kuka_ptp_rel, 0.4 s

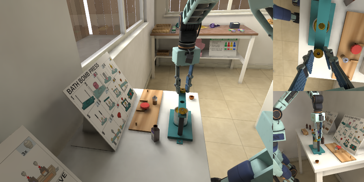R joints -20 43 -77 117 49 62 167, 355 -257 150, 0 0 -100, 93 38 0, 31. Torso joints 361. Base. Camera 387 431 533, 22 -83 -50, -97 -23 -5

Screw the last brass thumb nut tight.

PTP_REL {A1 0.45, A2 -1.27, A3 1.17, A4 0.00, A5 -1.23, A6 -0.99, A7 -5.08}
GRIP(40.1)
